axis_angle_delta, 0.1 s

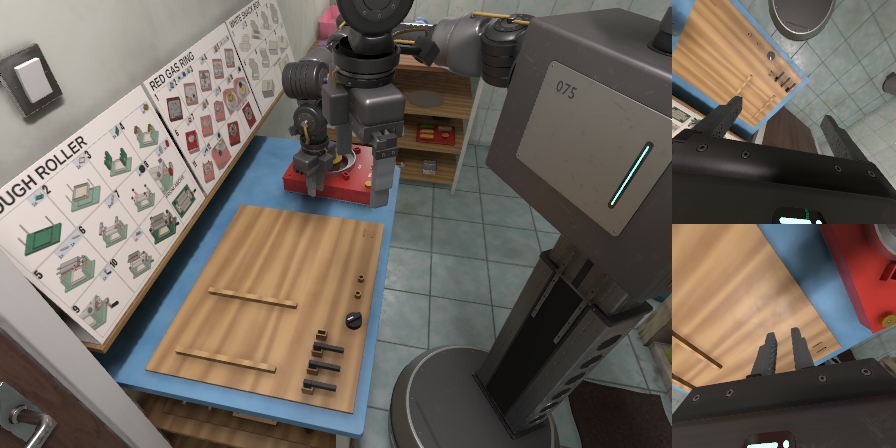R 405 -441 152, 1 -1 -100, -84 -54 -1, 21. L 454 -48 487, 0 0 -100, 0 100 0, 110. Base. Camera 621 331 779, -24 -69 -69, -94 33 0

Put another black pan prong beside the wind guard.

right position: 1.6 5.4 0.0; rotation: 0.00 0.00 1.00 4.4
left position: 0.0 0.0 0.0; rotation: -0.97 -0.16 0.17 0.1
base: 0.0 0.0 0.0
